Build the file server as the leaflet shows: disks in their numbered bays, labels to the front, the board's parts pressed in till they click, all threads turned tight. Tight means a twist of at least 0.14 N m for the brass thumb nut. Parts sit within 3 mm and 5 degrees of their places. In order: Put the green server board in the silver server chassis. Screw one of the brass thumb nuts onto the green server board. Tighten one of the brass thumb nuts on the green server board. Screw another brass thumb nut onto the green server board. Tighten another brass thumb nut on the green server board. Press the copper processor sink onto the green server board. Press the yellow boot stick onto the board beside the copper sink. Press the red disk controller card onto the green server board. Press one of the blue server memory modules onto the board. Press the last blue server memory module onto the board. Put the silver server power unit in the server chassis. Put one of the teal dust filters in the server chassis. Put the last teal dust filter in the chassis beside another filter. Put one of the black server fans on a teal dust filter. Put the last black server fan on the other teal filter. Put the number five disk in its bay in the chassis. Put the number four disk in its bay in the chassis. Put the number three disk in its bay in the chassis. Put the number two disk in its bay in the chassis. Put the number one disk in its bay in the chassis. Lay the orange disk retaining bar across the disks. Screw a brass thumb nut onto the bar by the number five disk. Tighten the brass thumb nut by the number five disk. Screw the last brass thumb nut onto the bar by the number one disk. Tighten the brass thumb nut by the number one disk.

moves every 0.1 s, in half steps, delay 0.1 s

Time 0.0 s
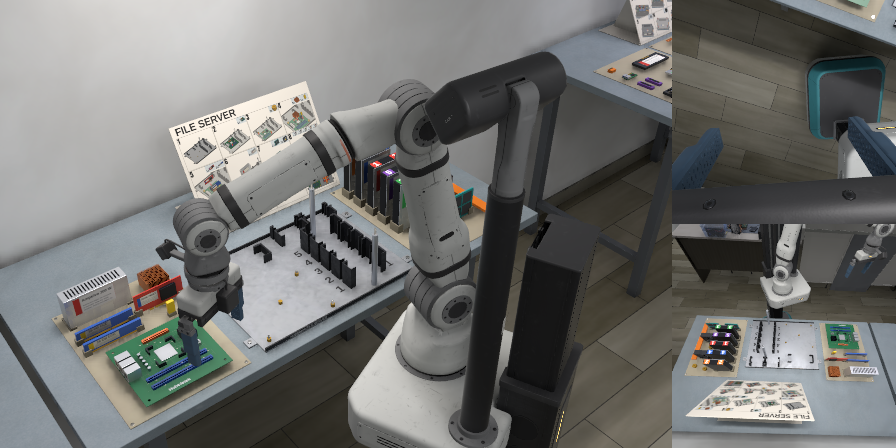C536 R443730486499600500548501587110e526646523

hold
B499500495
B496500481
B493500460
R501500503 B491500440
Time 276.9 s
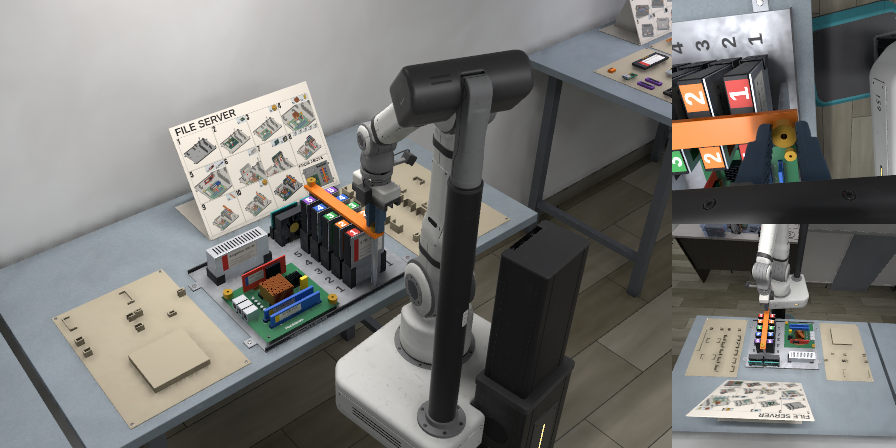C536 R516759603500600501555501417020e546644534

R500498500500566500500
R500498500500564500500
R500500500500494500500
hold
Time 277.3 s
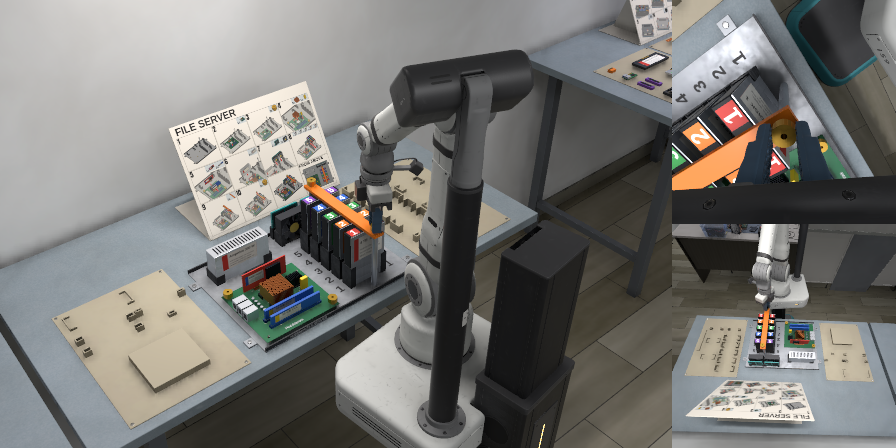C536 R516759603500600501517501401020e546644534

hold
hold
hold
R500500500500508500500
R500500500500516500500
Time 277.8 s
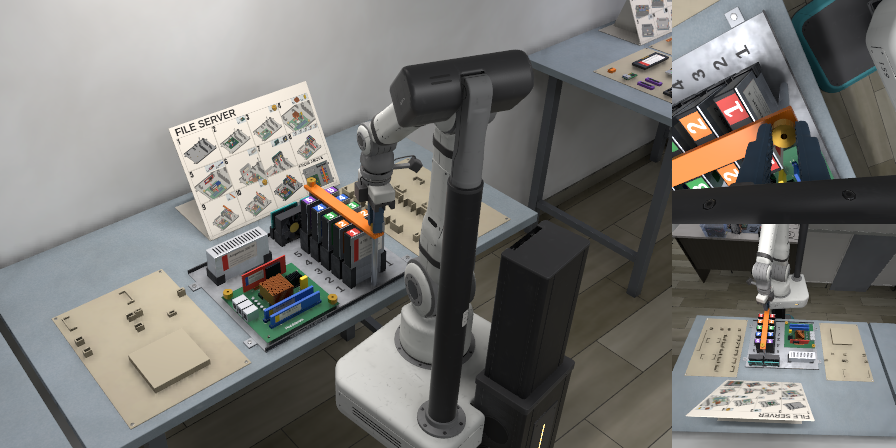C536 R516759603500600501530501405019e546644534

R500500500500514500500
hold
R500500500500504500500
hold
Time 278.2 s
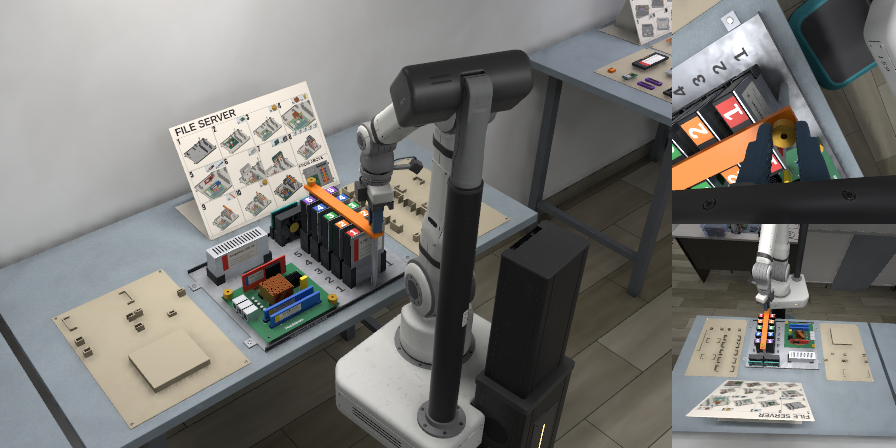C536 R516759603500600501524501403019e546644534

R500500500500504500510
R500500500500502500509
hold
hold
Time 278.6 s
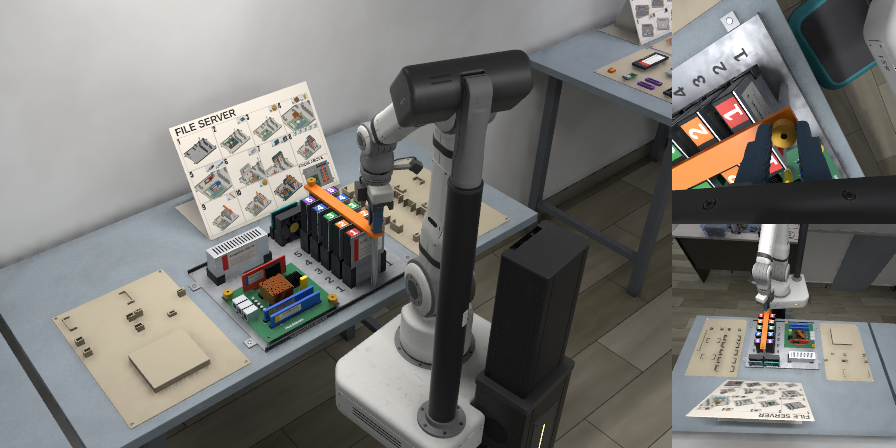C536 R516759603500600501524501403025e546644534

R500496500
R500478500
R499456497500500500532
R495434490500498500500
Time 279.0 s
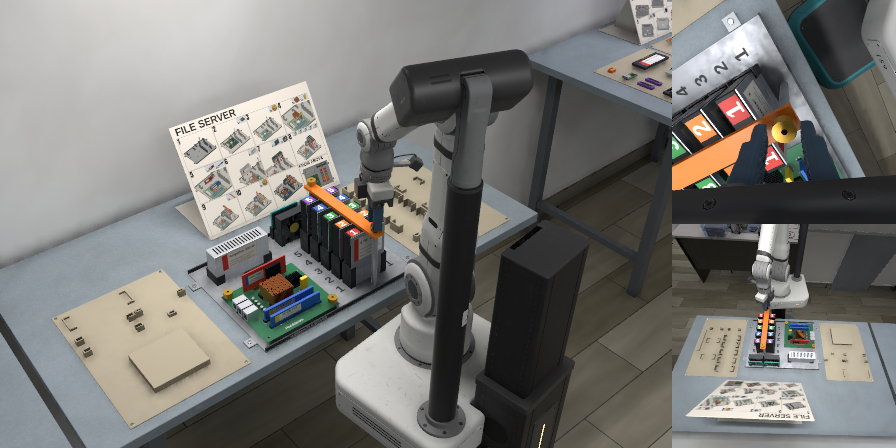C536 R516755603500600501523501403028e547644533

R490418484
R486414479500498500500
R483422474
R484440478
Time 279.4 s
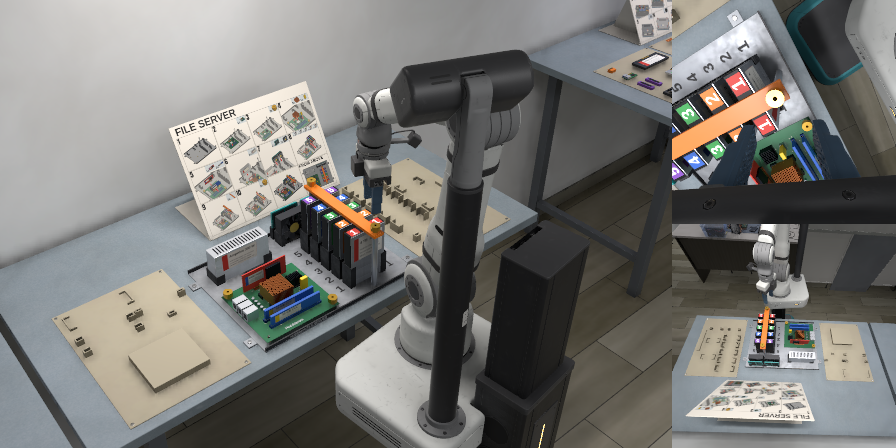C536 R514738599500600501524501403053e553645522

R490460484
R494480494
R499494497
hold
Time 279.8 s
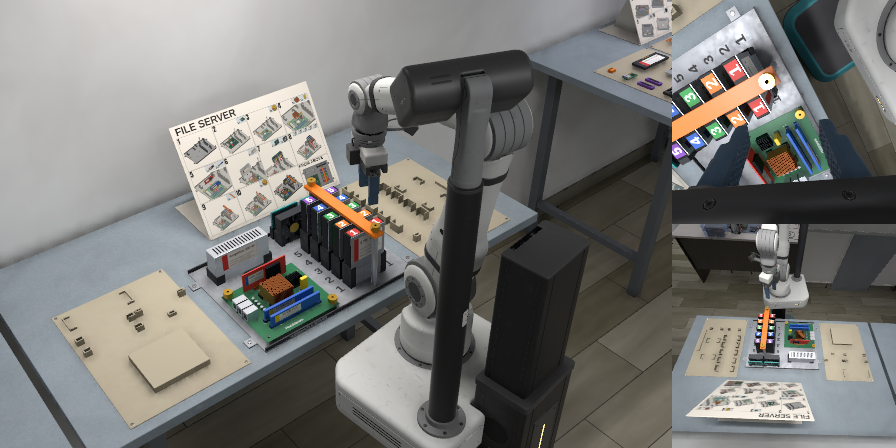C536 R512731596500600501525501403060e556647518

hold
hold
hold
hold
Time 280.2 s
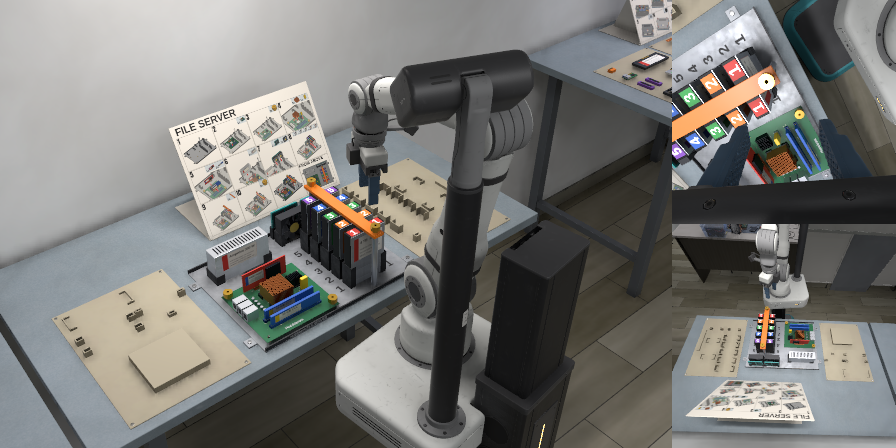C536 R512731596500600501525501403060e556647518

hold
hold
hold
hold
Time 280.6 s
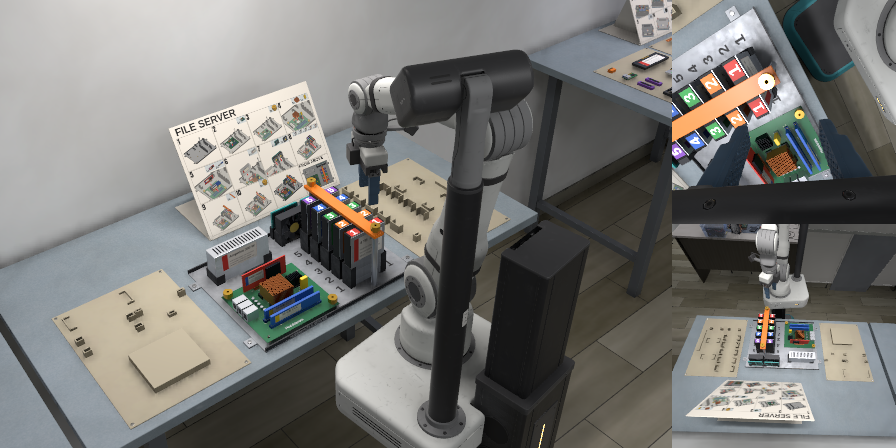C536 R512731596500600501525501403060e556647518

done
